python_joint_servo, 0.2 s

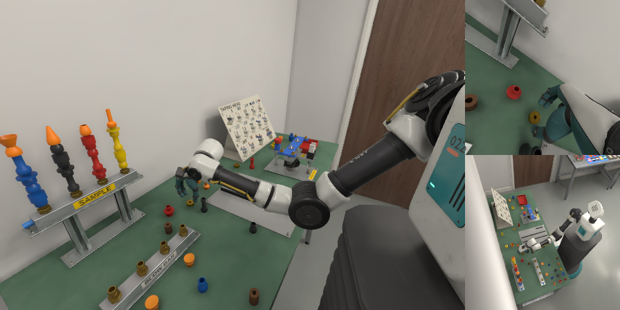R joints 34 -3 76 -15 -74 21, 618 -244 40, -1 1 -100, 94 -35 -1, 44, tips 15 17 125, 24 76 125, 6 76 125, -10 40 67, -22 39 60. Torso joints 378. Base. Camera 280 295 510, 27 -85 -44, -96 -29 -1
arm.servo_j([0.600, -0.047, 1.321, -0.262, -1.298, 0.360])
arm.gripper.move(0.044)
arm.move_thumb(0.015, 0.017, 0.125)
arm.move_index(0.024, 0.076, 0.125)
arm.move_middle(0.006, 0.076, 0.125)
arm.move_ring(-0.010, 0.040, 0.067)
arm.move_little(-0.022, 0.039, 0.060)
torso.move(0.378)
base.move(0.000, 0.000, 0.000)

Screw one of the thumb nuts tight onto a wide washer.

arm.servo_j([0.578, -0.046, 1.280, -0.267, -1.236, 0.377])
arm.move_ring(-0.010, 0.040, 0.066)
arm.move_little(-0.021, 0.039, 0.060)
base.move(0.000, 0.000, 0.001)
